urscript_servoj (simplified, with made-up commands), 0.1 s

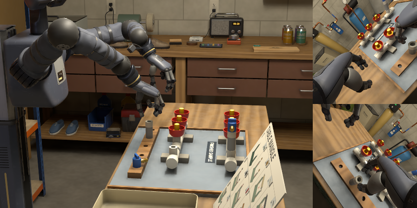R joints -46 138 40 126 67 -39 73, 489 -148 989, 0 0 -100, 94 34 0, 36, tips 15 21 125, 23 73 126, 6 72 125, -10 40 66, -22 39 60. L joints 99 34 -89 113 67 -75 63, 520 39 1035, 0 0 -100, -94 34 0, 39, tips 15 -20 124, 23 -74 125, 6 -74 125, -10 -40 66, -21 -39 59. Torso joints 668. Camera 684 -1976 1600, -9 95 -30, 100 9 -1
right: servoj([-0.8018, 2.4057, 0.7052, 2.1977, 1.1624, -0.6877, 1.2713])
right: rq_move(159)
right: set_thumb([0.015, 0.021, 0.125])
right: set_index([0.023, 0.073, 0.126])
right: set_middle([0.006, 0.072, 0.125])
right: set_ring([-0.010, 0.040, 0.066])
right: set_little([-0.022, 0.039, 0.060])
left: servoj([1.7204, 0.5852, -1.5467, 1.9706, 1.1625, -1.3004, 1.1063])
left: rq_move(150)
left: set_thumb([0.015, -0.020, 0.124])
left: set_index([0.023, -0.074, 0.125])
left: set_middle([0.006, -0.074, 0.125])
left: set_ring([-0.010, -0.040, 0.066])
left: set_little([-0.021, -0.039, 0.059])
set_torso([0.668])

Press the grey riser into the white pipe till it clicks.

right: servoj([-0.8399, 2.4076, 0.7042, 2.1973, 1.1034, -0.6867, 1.3105])
right: set_thumb([0.016, 0.021, 0.125])
right: set_middle([0.006, 0.073, 0.125])
right: set_little([-0.021, 0.039, 0.060])
left: servoj([1.7201, 0.5851, -1.5468, 1.9693, 1.1627, -1.2998, 1.1052])
